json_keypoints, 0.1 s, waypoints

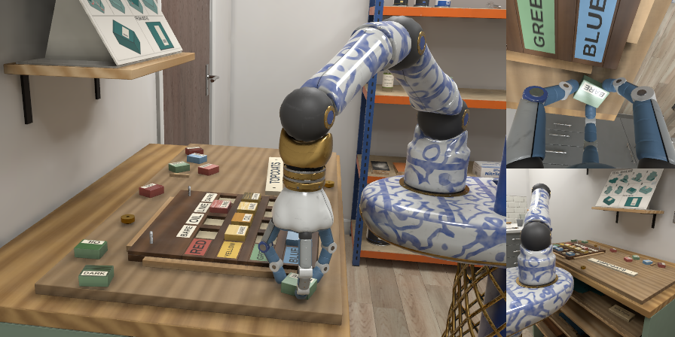R 353 529 37, -1 0 -100, -94 34 1, 40, tips 0 -28 146, 25 14 147, -24 14 147. Base. Camera 334 1241 418, 12 -95 -28, -99 -14 3
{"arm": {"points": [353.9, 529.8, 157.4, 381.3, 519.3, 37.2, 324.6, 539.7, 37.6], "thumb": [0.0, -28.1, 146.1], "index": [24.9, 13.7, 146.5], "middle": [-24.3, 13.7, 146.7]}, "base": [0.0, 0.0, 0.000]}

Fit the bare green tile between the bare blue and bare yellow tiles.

{"arm": {"points": [354.0, 530.0, 159.7, 374.3, 521.9, 39.6, 331.7, 537.2, 39.9], "thumb": [0.0, -26.4, 146.3], "index": [21.8, 12.2, 145.6], "middle": [-20.9, 12.1, 145.7]}, "base": [0.1, -0.3, 0.000]}
